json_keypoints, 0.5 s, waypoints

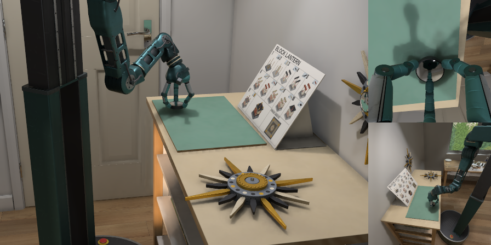R 204 326 50, -2 1 -100, -100 5 2, 50, tips 0 -33 152, 30 17 152, -28 16 152. Base. Camera 929 -1386 742, -35 86 -39, 92 38 2
{"arm": {"points": [206.0, 324.8, 169.7, 238.9, 324.0, 49.1, 168.8, 327.2, 50.3], "thumb": [0.0, -33.4, 151.8], "index": [30.3, 17.5, 152.0], "middle": [-27.5, 15.9, 151.8]}, "base": [0.0, 0.0, 0.000]}

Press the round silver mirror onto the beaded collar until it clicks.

{"arm": {"points": [355.6, 199.0, 189.5, 376.5, 184.1, 69.0, 326.8, 208.8, 70.2], "thumb": [0.0, -4.6, 138.6], "index": [-5.6, -3.4, 131.2], "middle": [7.5, -4.1, 130.8]}}
